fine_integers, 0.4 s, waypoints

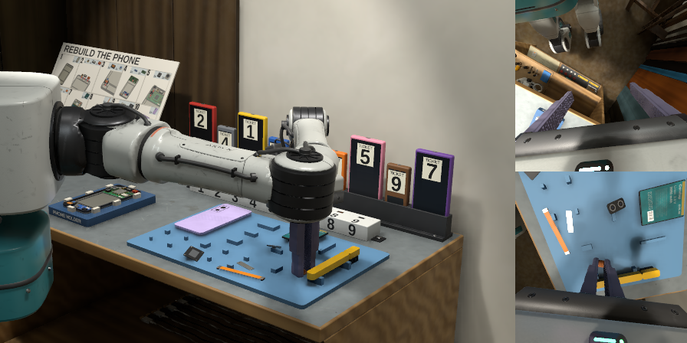R 203 -547 20, 0 0 -100, 48 -88 0, 13. L 337 159 181, 0 0 -100, 0 100 0, 128. Camera -1168 -424 639, 95 -3 -31, -3 -100 1
20292,-54667,1994,30408,7772,-3,1280,33711,15896,18054,-28,31416,-32,12800

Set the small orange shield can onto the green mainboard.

20531,-54513,3691,30441,7768,-17,1007,33732,15849,18054,-24,31418,-26,12800
